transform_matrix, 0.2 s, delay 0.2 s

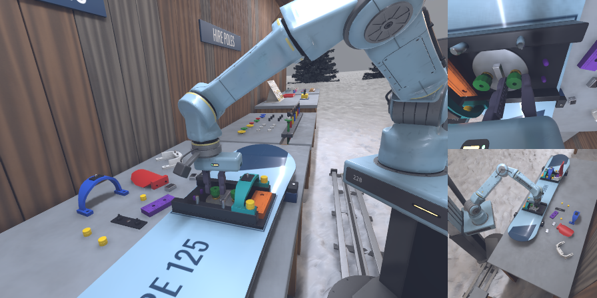R 626 -53 78, -1 -1 -100, 85 -53 -1, 24. Base. Camera 715 425 325, -25 -92 -30, -96 28 -7
matrix: 0.533 0.846 -0.011 0.626 0.846 -0.533 -0.008 -0.053 -0.012 -0.005 -1.000 0.078; gripper: 0.024
base: 0.000 0.000 0.000

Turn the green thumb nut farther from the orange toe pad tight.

matrix: 0.771 0.637 -0.008 0.624 0.637 -0.771 -0.011 -0.055 -0.013 0.004 -1.000 0.078; gripper: 0.001
